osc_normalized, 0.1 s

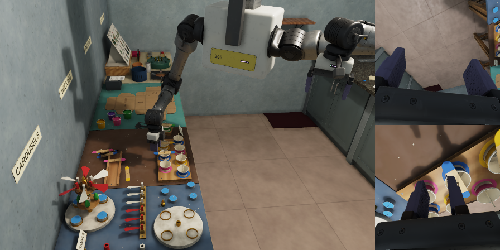R 281 -289 109, 0 1 -100, -98 -21 0, 32. L 368 402 627, 0 0 -100, 0 -100 0, 94. Base. Camera 1298 408 1000, -76 -39 -53, -47 88 3

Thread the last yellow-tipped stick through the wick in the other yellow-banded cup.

[0.085, -0.047, 0.001, 0.001, 0.001, -0.097, 0.32, 0.000, 0.000, 0.000, 0.000, 0.000, 0.000, -1.00, 0.000, 0.000, 0.000]
